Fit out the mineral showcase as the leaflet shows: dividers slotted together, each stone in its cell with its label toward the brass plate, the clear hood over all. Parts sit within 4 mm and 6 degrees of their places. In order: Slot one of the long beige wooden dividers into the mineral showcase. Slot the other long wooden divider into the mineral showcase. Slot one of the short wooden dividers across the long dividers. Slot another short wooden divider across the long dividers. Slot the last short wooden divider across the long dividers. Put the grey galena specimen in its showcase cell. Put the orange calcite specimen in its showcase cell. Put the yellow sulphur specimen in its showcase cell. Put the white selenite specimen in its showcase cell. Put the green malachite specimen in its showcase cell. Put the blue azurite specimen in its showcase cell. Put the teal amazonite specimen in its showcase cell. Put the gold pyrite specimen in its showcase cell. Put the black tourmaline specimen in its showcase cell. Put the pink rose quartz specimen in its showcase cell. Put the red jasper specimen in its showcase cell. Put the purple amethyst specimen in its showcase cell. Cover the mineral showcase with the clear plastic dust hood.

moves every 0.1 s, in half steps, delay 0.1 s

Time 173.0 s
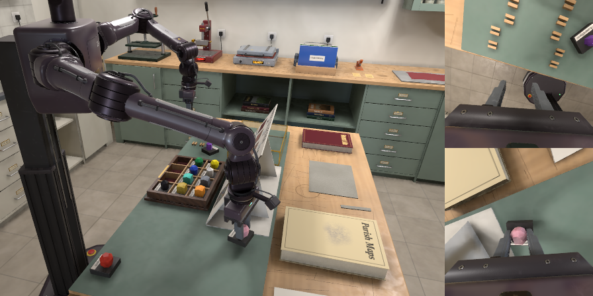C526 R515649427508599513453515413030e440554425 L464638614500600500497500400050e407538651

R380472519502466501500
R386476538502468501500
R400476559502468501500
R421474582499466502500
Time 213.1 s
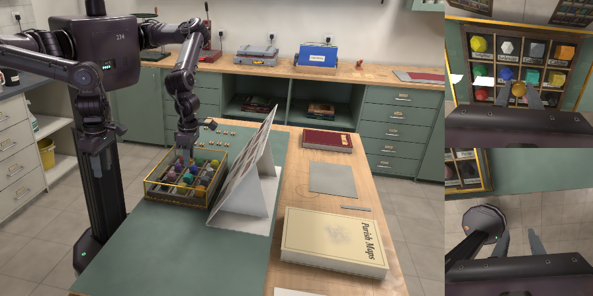C526 R412629467500600500477500403036e342536466 L473642507500600500477500403037e475541576

hold
L498488504
L498472504
L500450513500500500523e502466513
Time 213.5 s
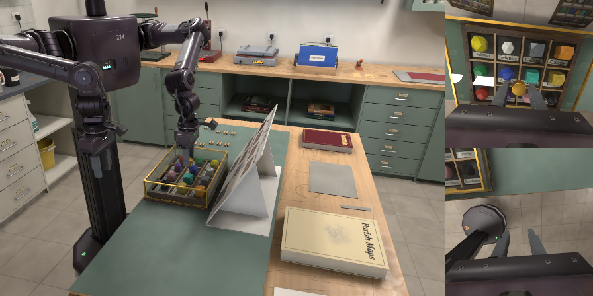C526 R412629467500600500477500403036e342536466 L473641507500600500477500403037e475540576

L499426531
L496418553
L496426575
L495440579
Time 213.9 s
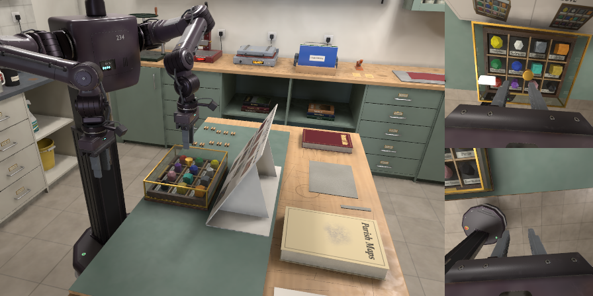C526 R412629467500600500477500403036e341537466 L472625515500600500477500403038e478530584

L497452569
L496466550
L498478533
L498488520
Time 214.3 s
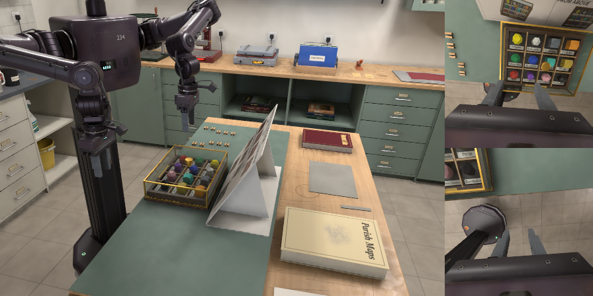C526 R412629467500600500477500403036e342537466 L472616528500600499477499403060e484523598

L500494509
hold
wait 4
L496500503
hold
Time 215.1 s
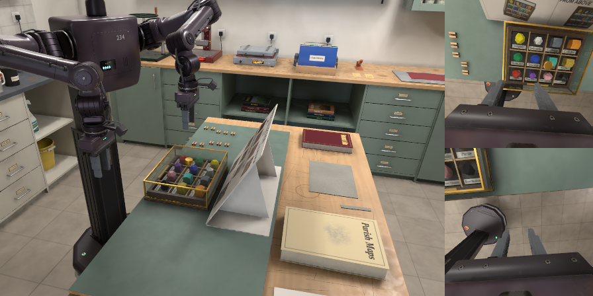C526 R412629467500600500477500403036e341537466 L472615529500600500477500403060e484522600

hold
hold
hold
hold
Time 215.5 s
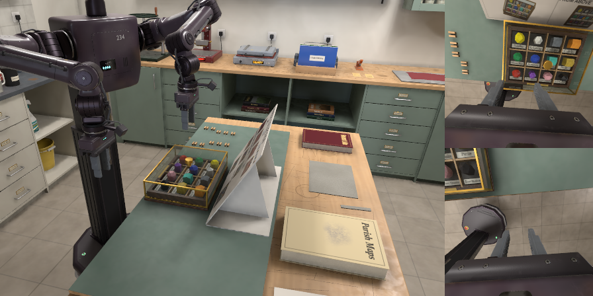C526 R412629467500600500477500403036e341537466 L471615529500600500477500403060e484522600

hold
hold
hold
hold
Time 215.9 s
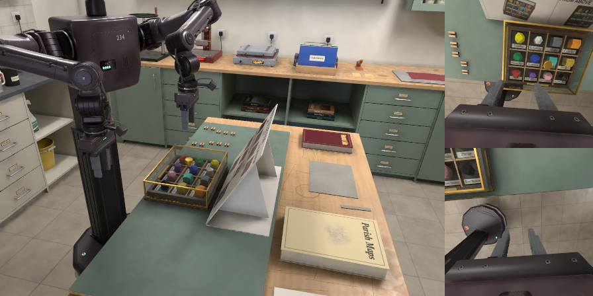C526 R412629467500600500477500403036e341537466 L471615529500600500477500403060e484522600

done
